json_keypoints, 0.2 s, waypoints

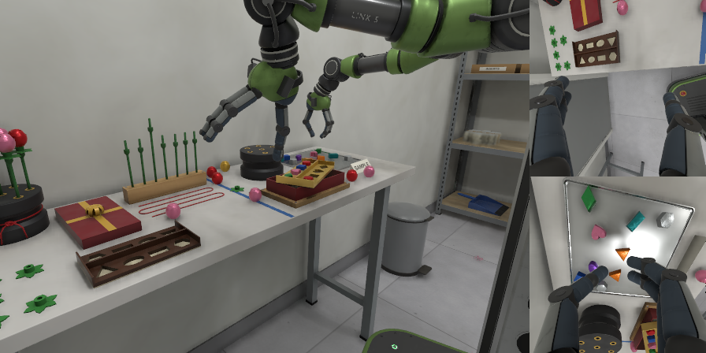R 532 -323 105, -4 1 -100, -100 3 4, 26, tips 0 -22 145, 12 21 147, -12 21 147. L 390 351 211, 38 23 -90, -41 -83 -38, 126, tips 0 75 145, 12 -74 147, -12 -74 147. Base. Camera 63 819 334, 50 -81 -31, -85 -52 -1
{"right": {"points": [536.6, -324.0, 225.4, 555.2, -323.7, 104.6, 509.2, -322.1, 106.3], "thumb": [0.0, -22.2, 145.3], "index": [11.5, 21.0, 146.7], "middle": [-11.5, 20.9, 146.8]}, "left": {"points": [344.1, 324.0, 318.3, 360.0, 290.9, 182.7, 420.1, 411.6, 238.9], "thumb": [0.0, 75.2, 145.4], "index": [11.5, -74.1, 146.5], "middle": [-11.5, -74.1, 146.5]}, "base": [0.0, 0.0, 0.000]}

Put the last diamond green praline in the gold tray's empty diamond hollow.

{"right": {"points": [560.6, -385.6, 219.4, 578.8, -389.4, 98.6, 533.5, -380.8, 100.3], "thumb": [0.0, -22.3, 145.2], "index": [11.5, 20.3, 146.6], "middle": [-11.5, 20.6, 146.7]}, "left": {"points": [344.4, 323.9, 318.3, 360.2, 290.6, 182.7, 420.3, 411.3, 238.8]}, "base": [0.0, -0.1, 0.000]}
